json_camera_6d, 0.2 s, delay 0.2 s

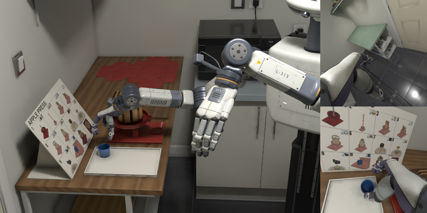R -245 119 1863, -16 97 19, -81 -24 53, 66, tips 15 6 124, 24 87 125, 6 88 125, -10 40 66, -21 39 60. L 123 81 1100, 4 89 46, 59 -39 71, 96, tips 15 12 123, 21 -106 124, 4 -106 125, -13 -107 122, -28 -104 102. Base. Camera 1059, -4 -89 -46
{"right": {"position": [-0.245, 0.119, 1.863], "rotation": [-0.564, 0.074, -0.823, -0.811, -0.237, 0.534], "gripper": 0.066, "thumb": [0.015, 0.006, 0.124], "index": [0.024, 0.087, 0.125], "middle": [0.006, 0.088, 0.125], "ring": [-0.010, 0.040, 0.066], "little": [-0.021, 0.039, 0.060]}, "left": {"position": [0.123, 0.081, 1.100], "rotation": [-0.807, -0.242, 0.539, 0.590, -0.392, 0.706], "gripper": 0.096, "thumb": [0.015, 0.012, 0.123], "index": [0.021, -0.106, 0.124], "middle": [0.004, -0.106, 0.125], "ring": [-0.013, -0.107, 0.122], "little": [-0.028, -0.104, 0.102]}, "base": [0.000, 0.000, 0.000]}

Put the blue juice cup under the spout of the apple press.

{"right": {"position": [-0.244, 0.146, 1.874], "rotation": [-0.568, 0.069, -0.820, -0.808, -0.239, 0.539], "gripper": 0.066, "thumb": [0.015, 0.006, 0.124], "index": [0.024, 0.088, 0.125], "middle": [0.006, 0.088, 0.125], "ring": [-0.010, 0.040, 0.066], "little": [-0.021, 0.039, 0.060]}, "left": {"position": [0.123, 0.081, 1.100], "rotation": [-0.807, -0.243, 0.539, 0.590, -0.392, 0.706], "gripper": 0.096, "thumb": [0.015, 0.012, 0.123], "index": [0.021, -0.106, 0.124], "middle": [0.004, -0.106, 0.125], "ring": [-0.013, -0.107, 0.122], "little": [-0.028, -0.104, 0.102]}, "base": [0.000, 0.000, 0.000]}
